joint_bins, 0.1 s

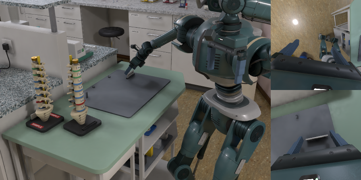R joints 96 135 -125 102 -133 32 51, 130 -706 856, 33 -50 -81, -84 -55 0, 91. L joints -2 124 32 107 -47 103 -147, 323 334 1261, 0 0 -100, 0 -100 0, 110. Torso joints 429. Base. Camera 954 999 1639, -40 -80 -44, -89 46 -2

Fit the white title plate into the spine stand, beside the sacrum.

130 128 125 126 126 127 129 212 128 128 128 128 128 128 128 255 128 128 128 128
